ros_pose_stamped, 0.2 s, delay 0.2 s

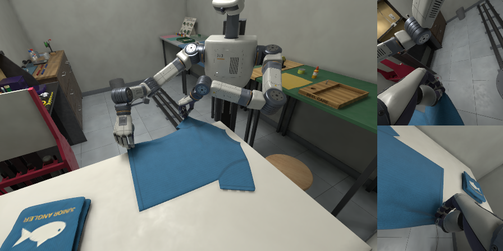R 692 -343 829, 1 0 -100, 92 39 1, 0, tips 15 40 124, 21 55 126, 4 55 125, -13 49 122, -27 51 110. L 394 -170 831, 0 0 -100, 23 97 0, 0, tips 14 -53 119, 21 -54 125, 3 -53 124, -12 -50 122, -28 -52 109. Base. Camera 1197 106 1362, -77 -26 -58, -29 96 -5
right_pose: {position: {x: 0.6919, y: -0.3427, z: 0.8285}, orientation: {x: 0.554, y: 0.832, z: 0.003, w: 0.001}}
right_gripper: {position: 0.0000}
right_thumb: {thumb_x: 0.0151, thumb_y: 0.0405, thumb_z: 0.1244}
right_index: {index_x: 0.0211, index_y: 0.0552, index_z: 0.1257}
right_middle: {middle_x: 0.0041, middle_y: 0.0549, middle_z: 0.1250}
right_ring: {ring_x: -0.0127, ring_y: 0.0495, ring_z: 0.1216}
right_little: {little_x: -0.0275, little_y: 0.0509, little_z: 0.1095}
left_pose: {position: {x: 0.3941, y: -0.1700, z: 0.8307}, orientation: {x: 0.117, y: 0.993, z: 0.001, w: 0.002}}
left_gripper: {position: 0.0000}
left_thumb: {thumb_x: 0.0138, thumb_y: -0.0533, thumb_z: 0.1186}
left_index: {index_x: 0.0206, index_y: -0.0542, index_z: 0.1247}
left_middle: {middle_x: 0.0028, middle_y: -0.0529, middle_z: 0.1237}
left_ring: {ring_x: -0.0124, ring_y: -0.0503, ring_z: 0.1218}
left_little: {little_x: -0.0275, little_y: -0.0520, little_z: 0.1092}
base: {forward: 0.0000, left: 0.0000, turn_left: 0.000}

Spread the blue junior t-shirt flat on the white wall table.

right_pose: {position: {x: 0.6780, y: -0.3564, z: 0.8285}, orientation: {x: 0.549, y: 0.836, z: 0.002, w: 0.001}}
right_thumb: {thumb_x: 0.0152, thumb_y: 0.0419, thumb_z: 0.1243}
right_index: {index_x: 0.0210, index_y: 0.0551, index_z: 0.1247}
right_middle: {middle_x: 0.0041, middle_y: 0.0546, middle_z: 0.1249}
right_ring: {ring_x: -0.0126, ring_y: 0.0494, ring_z: 0.1216}
right_little: {little_x: -0.0273, little_y: 0.0517, little_z: 0.1095}
left_pose: {position: {x: 0.3767, y: -0.1884, z: 0.8306}, orientation: {x: 0.107, y: 0.994, z: 0.001, w: 0.002}}
left_thumb: {thumb_x: 0.0207, thumb_y: -0.0787, thumb_z: 0.1012}
left_index: {index_x: 0.0198, index_y: -0.0329, index_z: 0.1142}
left_middle: {middle_x: 0.0046, middle_y: -0.0424, middle_z: 0.1188}
left_ring: {ring_x: -0.0124, ring_y: -0.0494, ring_z: 0.1217}
left_little: {little_x: -0.0275, little_y: -0.0523, little_z: 0.1092}
